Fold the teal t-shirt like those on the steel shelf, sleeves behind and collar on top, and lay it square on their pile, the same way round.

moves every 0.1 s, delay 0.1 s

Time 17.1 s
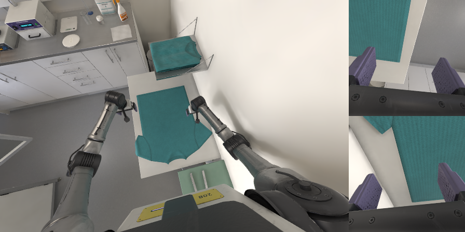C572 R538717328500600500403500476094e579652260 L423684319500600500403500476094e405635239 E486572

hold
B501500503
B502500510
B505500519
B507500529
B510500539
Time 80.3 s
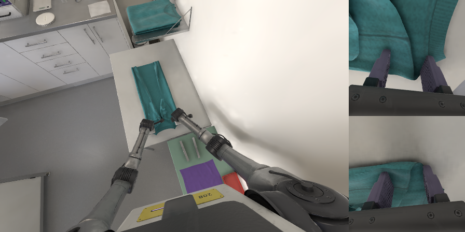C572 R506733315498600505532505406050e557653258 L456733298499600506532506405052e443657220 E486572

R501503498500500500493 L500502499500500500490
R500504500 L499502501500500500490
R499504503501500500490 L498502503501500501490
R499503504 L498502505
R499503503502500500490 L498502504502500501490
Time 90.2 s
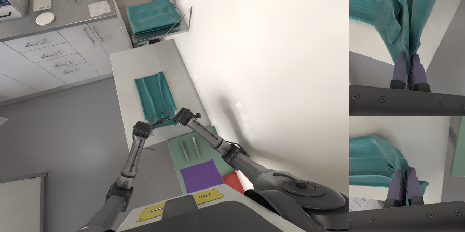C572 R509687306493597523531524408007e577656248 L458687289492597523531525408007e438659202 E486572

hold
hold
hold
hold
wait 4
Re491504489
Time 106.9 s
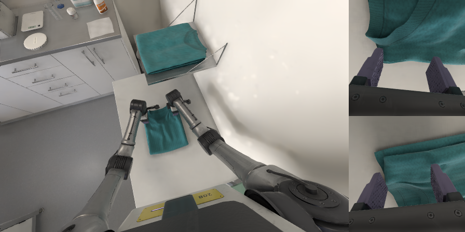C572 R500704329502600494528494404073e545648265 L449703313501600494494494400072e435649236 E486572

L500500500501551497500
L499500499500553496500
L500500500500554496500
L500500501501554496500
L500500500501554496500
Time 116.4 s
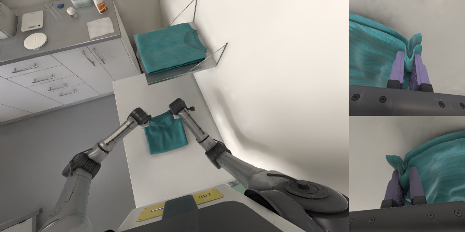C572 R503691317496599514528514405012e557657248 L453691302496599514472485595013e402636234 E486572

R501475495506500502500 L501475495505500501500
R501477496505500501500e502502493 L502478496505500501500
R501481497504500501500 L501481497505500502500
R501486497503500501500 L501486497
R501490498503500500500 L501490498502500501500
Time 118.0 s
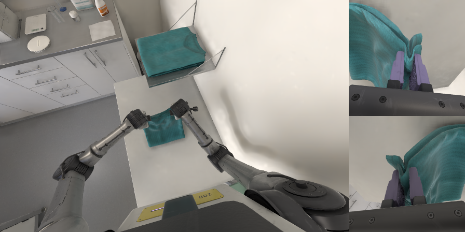C572 R504677314494597524528524407012e559658245 L454677300493597523472476593012e398633233 E486572

R500478500e500479500 L500479500e500479500
R500480500e500479499 L500479500e500479499
R500479500e500479499 L500478500e500479500
R500479500e500479500 L500479501e500479500
R500480501e500479500 L500480501e500479500
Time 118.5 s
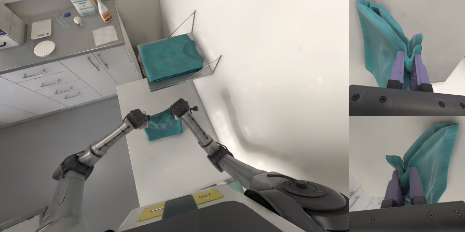C572 R504677314494597524528524407012e559658245 L454676300493597523472476593012e398633233 E486572

R500483500e501479499 L500483500e500480499
R500489500e501483498 L500489500e500484498
hold
hold
R500499500
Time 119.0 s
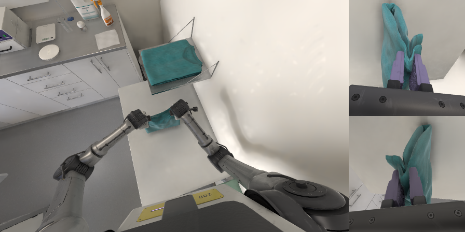C572 R504679314494597523528524407012e559658245 L454679300493597523472476593012e398634233 E486572

hold
hold
hold
hold
hold
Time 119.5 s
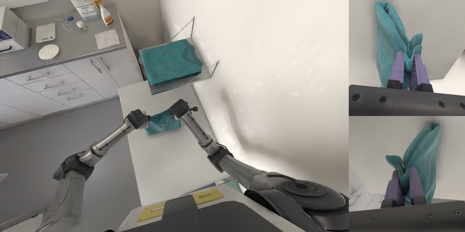C572 R504678314494597524528524407012e559658245 L454678300493597523472476593012e398634233 E486572

hold
Re509498507
Re523495519
Re531492528
R501500501500500501500e531489531
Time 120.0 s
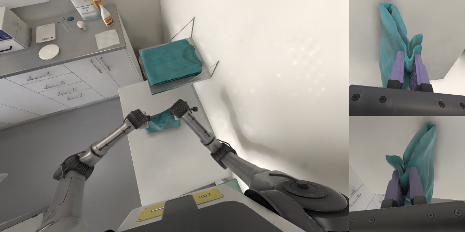C572 R504678314494597524528525407012e567656252 L454678300493597523472476593012e398634233 E486572

Re529486531
Re527484532
Re524482533
R500499500e521479533
R501499501 L502500502
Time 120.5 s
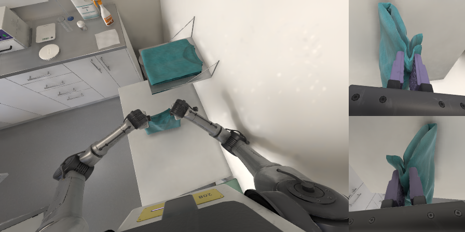C572 R504678314493597524528525407012e576650264 L454678300493597523472476593012e398634233 E486572

R500500500
hold
hold
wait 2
Re494504493
Re487509484
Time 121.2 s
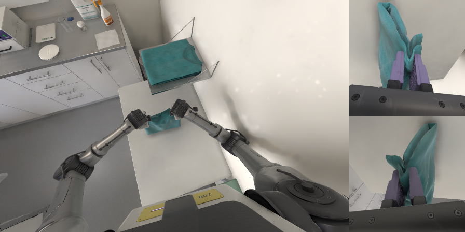C572 R504678314493597524528525407012e575651262 L454678300493597523472476593012e398634233 E486572

Re483511479
Re485508482
hold
hold
hold
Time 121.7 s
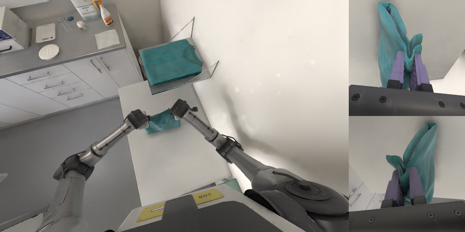C572 R504679314493597524528525407012e570654256 L454678300493597523472476593012e398634233 E486572

hold
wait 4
R499497499500502501500 L499496501501502501500
R499493498500504503500 L497493502501504502500
R497489497499504504500 L495490503501504502500
R496487496499504505500 L494487503501504502500
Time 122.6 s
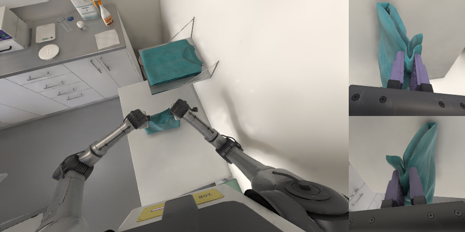C572 R503677313491597524524525406012e569655255 L453677300492597524476475594012e397632234 E486572

R495485496499505506500 L493484505501505503500
R494483495498507507500 L491482506500507504500
R493480494498508508500 L491480507500508505500
R491479494499508509500 L489478509500508505500
R490479494499509508500 L488478510500509505500
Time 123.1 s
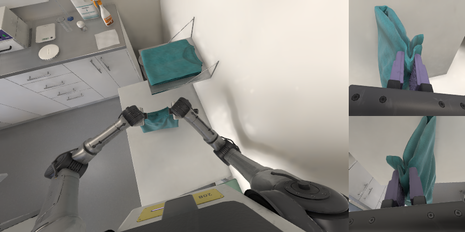C572 R500667311482596522510524403012e566656252 L449667303489596526489473596012e393626238 E486572

R488478495499510509500e482503492 L487478511500510506500
R486478494499510509500e480502491 L486479513501511506500
R486480494498510508500e479501492 L486480514500511506500
R484480495497510508500 L485480516500511506500
R483480497497510508500 L484480517500511507500
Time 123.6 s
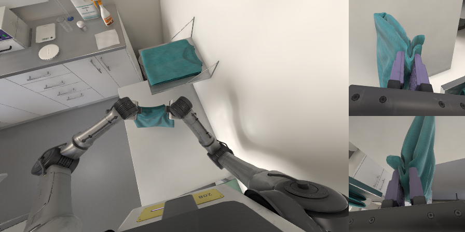C572 R493656307471593524489521403011e555657248 L442656310484595528510473596012e389618243 E486572

R482481498496510508500 L484481518500511507500
R481482499495510509500 L485482519499512506500
R480483500494508509500 L485483520499511506500
R480484502494507508500 L484484521500510507500
R481486503494507508500e482494506 L486486521500510506500
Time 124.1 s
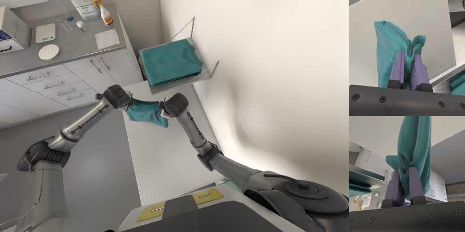C572 R483646307461590521470509405011e541654247 L433646320479593531532477592012e386609248 E486572

R481488502494506507500e490494510 L487488520500510506500
R483490503495505507500e495495513 L488490518500509506500
R483491503495504506500e498495513 L489491516500507505500
R486493502495504505500e498495511 L491493514500506504500
R488494503496503505500e497496508 L492495513500506504500
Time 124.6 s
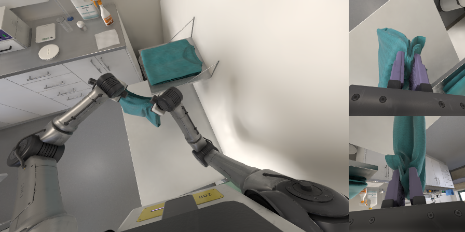C572 R473641308453587516461496408011e538651254 L427640330475591534548481586012e386603252 E486572

R490496502497502504500e498497506 L494496510500504503500
R493497502498502503500e500498506 L496497507500503502500
R496498501
L499500501
hold
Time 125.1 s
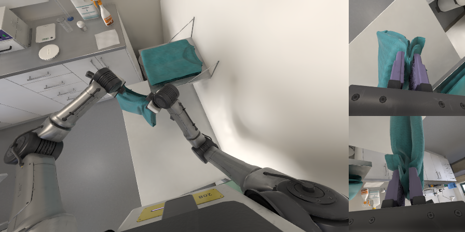C572 R469639309449585515458490410011e538650256 L424639334474590535553483583012e386602253 E486572

hold
hold
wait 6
B508501502
B522502507
B534502510
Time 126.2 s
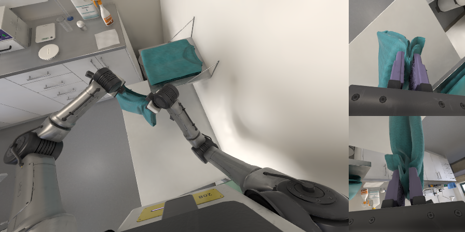C572 R470639308449585515458490410011e538650256 L424639333474590535553483583012e386602253 E486572

B534502510
B520502506
R501501497
hold
hold
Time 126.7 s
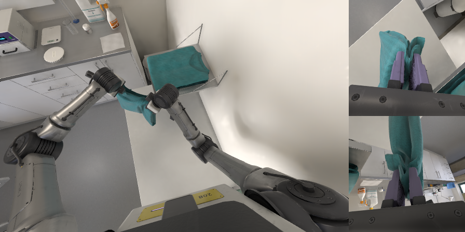C572 R470639309449585515458490410011e538650256 L424639334474590535553483583012e386602253 E486572

hold
hold
hold
hold
hold
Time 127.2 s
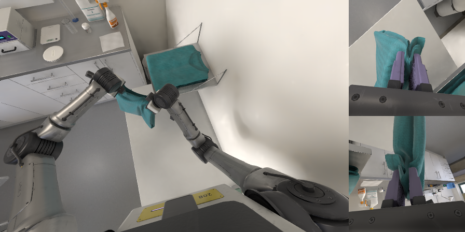C572 R470639309449585515458490410011e538650256 L424639334474590535553483583012e386602253 E486572

Re506500505
Re517498516
Re526496525
Re529493528
Re528491529
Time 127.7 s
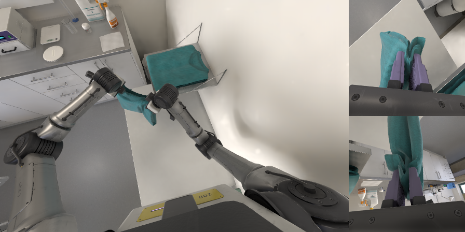C572 R470639309449585515458491410011e547649265 L424639334474590535553483583012e386602253 E486572

Re526489528
Re518491519
hold
hold
hold
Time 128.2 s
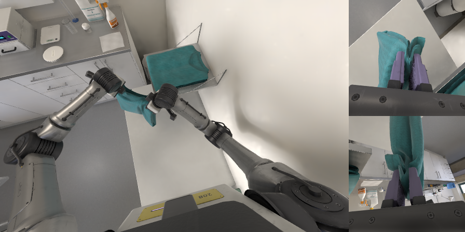C572 R470639309449585515458490410011e555645273 L424639334473590535553483583012e386602253 E486572

hold
hold
R500500500
R500499500 L500499501
R499497501499500501500 L500497503500502501500
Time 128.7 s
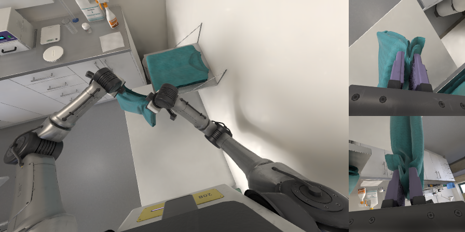C572 R470639309449585515458490410011e554645273 L424639334474590535553483583012e386602253 E486572

R498494501499501501500 L500494506501503502500
R497491502499502501500 L500492508502504503500
R496489503498502502500 L500490509502505503500
R496488503498502503500 L500489511502506503500
R495487504498502503500 L501487513502507503500
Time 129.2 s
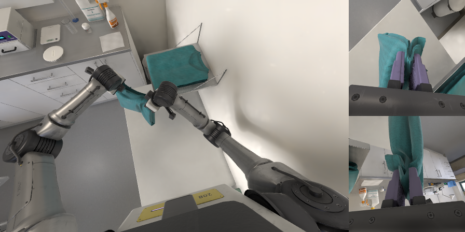C572 R468635310447584514456487411011e552644274 L424635337473588539559483579012e387599255 E486572

R495485504498503503500 L502485515503507504500
R494483505498503503500 L502483517504508504500
R494482506498503503500 L503482518504508504500
R494481508498504503500 L503481518504509504500
R493479508498504504500 L504480519504510504500
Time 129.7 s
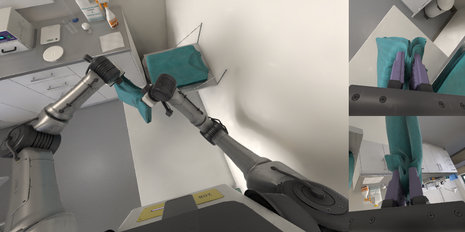C572 R465627313444582514452482414011e546641277 L426627346473584548570484569011e389594259 E486572

R493478508498504504500 L504478521504510504500
R493478509498504504500 L505478522505510504500
R493477510498504504500 L505478522505510504500
R493477510498504504500 L505477521505510504500
R493477511498504504500 L506477522505509503500
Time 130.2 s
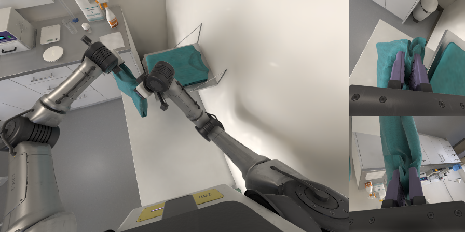C572 R461615318439578515448475419011e539635282 L428615357477578558583484554011e392588264 E486572

R494477512498503503500 L507477522504509503500
R495477513498503503500 L508477522504510503500
R496477513499504504500 L510476523505509503500
R498478514499504504500e499485515 L511478522504509502500
R500479514499504503500e504483518 L513479521504509502500
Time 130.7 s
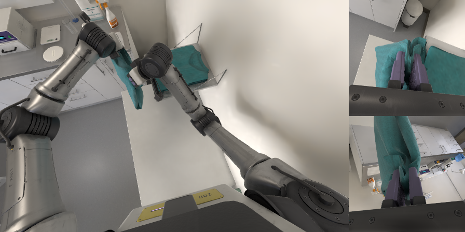C572 R458603324436575517444469423011e535627288 L432602369483572567591485538011e398582270 E486572

R502479515499503503500 L513479521504508502500
R502480514499503503500 L513480520504507502500
R503482514499503503500 L513482519504507501500
R503483513499502503500 L513482518503506501500
R503485512499502502500 L512484516503505501500
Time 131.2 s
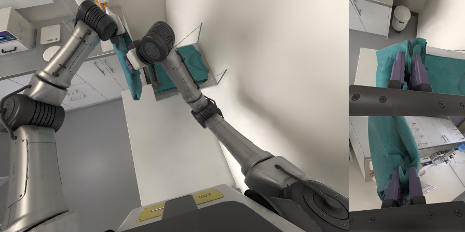C572 R459592332433572519442465427011e534620294 L439592380492568573596486524011e406576276 E486572

R503486511499502502500 L511486515503505501500
R503488510500502502500 L510488513502505501500
R503489508500502502500 L509489511502504501500
R503492507 L507491509502503501500
R502493505 L505494508
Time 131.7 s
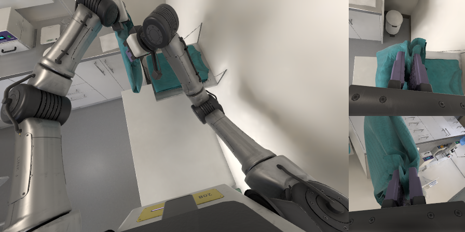C572 R461586338432570520440462429011e534616297 L445585387496565576598487516011e412572280 E486572

R501495504 L503496505501502500500
L502498502
L500500501
hold
hold
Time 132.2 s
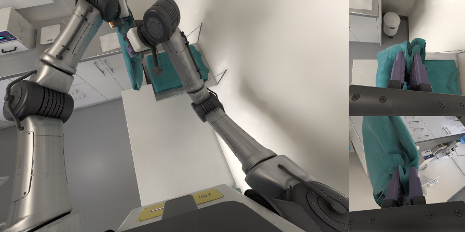C572 R461584339432570520440462429011e534615297 L446584388498564576598487514011e414572281 E486572

hold
hold
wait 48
R503501498499501501500 L502502499
R506503496499502501500 L505504498
R508505495 L507506497
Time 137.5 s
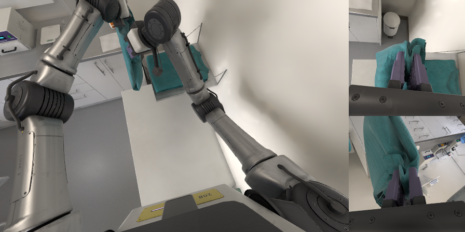C572 R462585338432570521440461430011e535616297 L447584388498564577598487514011e414572280 E486572

R508506495500502500500 L509506496500501499500
R510506495 L510507496500502499500
R511508496500502500500 L510508496501502499500
R513508497499502500500 L512508498501502499500
R514508498499502500500 L514508500501502498500
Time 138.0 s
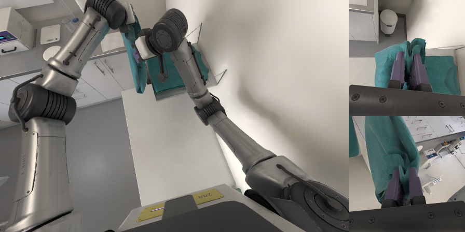C572 R468589336432570523437461433011e539621295 L452588386501564577598485512011e413575280 E486572

R515507501499503500500 L516508502501503498500
R516507504499503499500 L516508504502504498500
R518507505499504498500e518503503 L517507506502504497500
R520507506499505498500e525501506 L520506507503505496500
R521506506499505498500e524500505 L521506507503505497500
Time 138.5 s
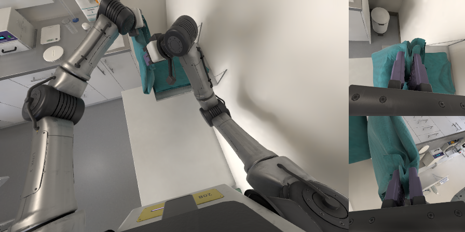C572 R477593338436572527432462438011e547624295 L462592388510562578598479505011e418578282 E486572

R521507506499505498500e524499505 L521507507503505497500
R520508505498505497500e526499505 L520508507503504497500
R520509506498505497500e522500503 L519509506503504497500
R519509506498504498500 L518509506503504498500
R518511506498504498500 L517510507502503498500
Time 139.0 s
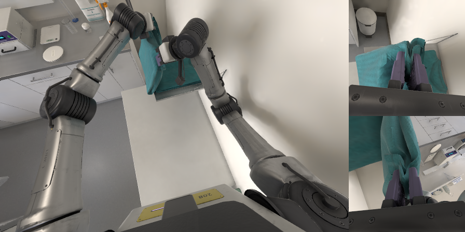C572 R488598342442576530425464445011e559624297 L472597391519558580597474496011e425582283 E486572

R517511506499504497500 L517511507502503498500
R516510507499504497500 L516510507502503498500
R514510506498504498500 L514510507502503499500
R514510506498504498500 L513510507502502499500
R512510506499503498500 L512510506502502499500
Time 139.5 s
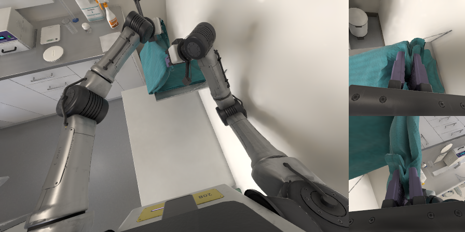C572 R496604345448579531419466452011e565626296 L481602395524555580595472491011e433584285 E486572

R510509505499503499500 L511509505502502499500
R509509504499503499500 L508508505
R509508504499502499500 L507507505501501499500
R507505503499502499500 L506506504
R505504502 L505505503501501500500
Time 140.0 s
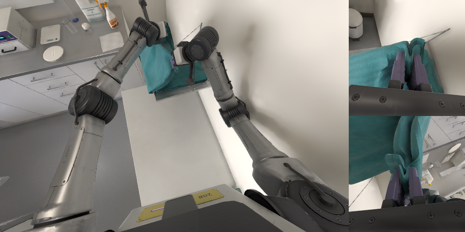C572 R501608348451581532417467456011e568627294 L485607397527553580595470489011e439586286 E486572

hold
L501501501
R500499500
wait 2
Re492503498
Re481508494
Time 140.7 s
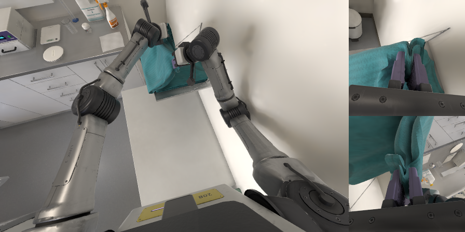C572 R501609348451581532417467456011e567628294 L486608398527553580595470488011e440586286 E486572

Re473510491
R500500500e471509490
Re466510488
hold
R500500500500501499500
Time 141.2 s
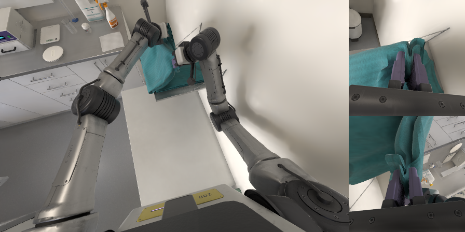C572 R501609348450581532417466456011e555632289 L486607398527553580595471488011e440586286 E486572

hold
hold
R500500499
hold
R500500501502500501500 L500500502
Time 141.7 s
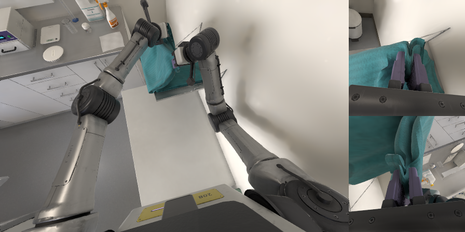C572 R501609348451581532416467456011e555632289 L486607398527553580595470488011e440586286 E486572

R500501503505501502500e514502499 L499502503501501499500
R500502504509503504500 L500503504
R501504505511504505500 L500504505501501499500
R500505505510504505500 L500504505501502499500
R500503505510504504500 L499503506
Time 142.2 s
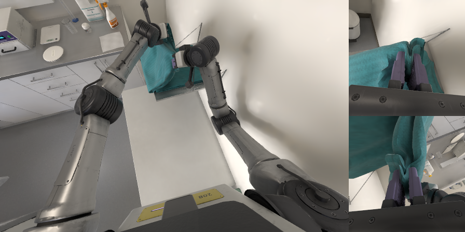C572 R501610350448572546416468456010e561636286 L486609400529552580594469486011e443586286 E486572

R500501503507503502500 L500502504501501499500
R500501501504501501500 L500501502
hold
hold
R501499500
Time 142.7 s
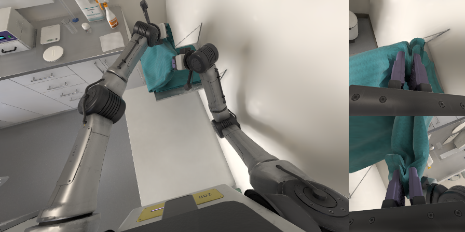C572 R501611351448568552416469455010e561638284 L486610401530551580594468485011e445586286 E486572

R500499500
R498499499 L497500500 B500500499
R495500499500499500500 L494500500500499500500 B500500496
R493500499 L490500499 B500500493
R491499499500498500500 L487500498500498500500 B500500491
R488499499500498500500 L482500498501497500500 B500500488
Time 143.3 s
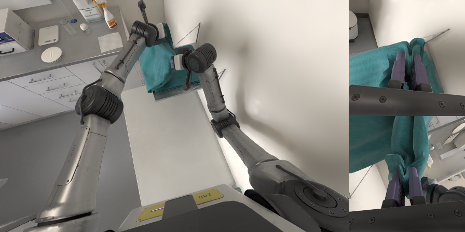C572 R498611351447568550417470454010e560638284 L482610400529552581594468487011e441586286 E486572

R484499498500497500500 L480500498501497500500 B500500486
R483500498500497500500 L477500497500497500500 B500500484
R481500498500497500500 L474500496500497500500 B500500482
R479499497500496501500 L471500495501496501500 B500500480
R477499496500496501500 L470500494501496500500 B500500479
